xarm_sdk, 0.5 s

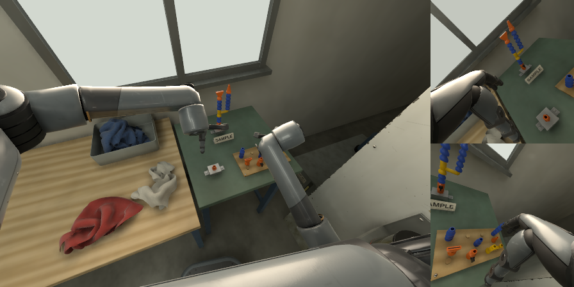R 513 -333 984, 3 -3 -100, 84 -54 4, 96, tips 17 -13 122, 29 106 123, 6 107 125, -18 107 121. L 569 -32 1033, 0 0 -100, -100 0 0, 96, tips 17 13 122, 29 -106 123, 6 -107 125, -18 -107 121. Base. Head -10 51. Camera 125 -14 1542, 62 -11 -78, -17 -98 0
right.set_servo_cartesian([513.3, -332.6, 984.3, 177.7, 0.7, 57.0])
right.set_gripper_position(850)
right.move_thumb(16.9, -12.7, 121.9)
right.move_index(29.1, 106.0, 123.5)
right.move_middle(5.6, 107.0, 124.6)
right.move_ring(-18.0, 106.8, 121.1)
left.set_servo_cartesian([568.6, -31.7, 1032.9, -180.0, 0.0, -90.0])
left.set_gripper_position(850)
left.move_thumb(16.9, 12.6, 122.0)
left.move_index(29.1, -106.0, 123.5)
left.move_middle(5.6, -106.9, 124.6)
left.move_ring(-18.0, -107.0, 121.0)
base.move(0.0, 0.0, 0.0)
head.move(-10.0, 50.9)

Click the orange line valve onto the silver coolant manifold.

right.set_servo_cartesian([540.8, -310.4, 965.6, 176.5, 1.0, 54.8])
right.move_thumb(16.8, -12.7, 121.9)
left.set_servo_cartesian([569.1, -31.0, 1032.7, -180.0, 0.0, -90.0])
head.move(-10.2, 50.9)
